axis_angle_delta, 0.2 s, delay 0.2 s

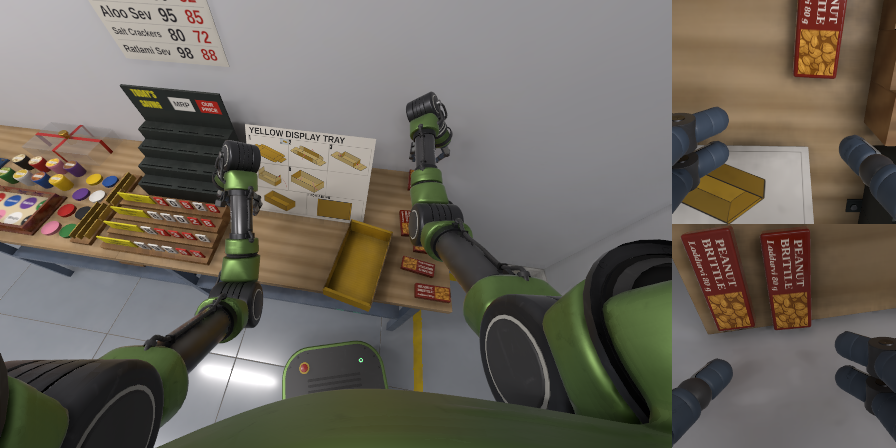R 735 -415 132, 25 -9 -97, 33 94 0, 63, tips 0 -41 145, 12 39 147, -12 39 147. L 600 230 124, 0 0 -100, 36 93 0, 68, tips 0 43 146, 12 -42 147, -12 -42 147. Base. Camera 104 -9 769, 52 -6 -85, -12 -99 0

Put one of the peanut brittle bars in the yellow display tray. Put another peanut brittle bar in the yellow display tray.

right position: 0.0 1.1 -4.0; rotation: 0.05 -0.20 0.98 0.7; gripper: 6.3; thumb: 0.0 0.0 0.0; index: 0.0 0.1 0.0; middle: 0.0 0.0 0.1
left position: -4.2 3.7 -0.6; rotation: 0.04 0.02 1.00 1.3; gripper: 6.8; thumb: 0.0 0.0 0.0; index: 0.0 0.0 0.0; middle: 0.0 0.0 0.0
base: 0.0 0.0 0.0
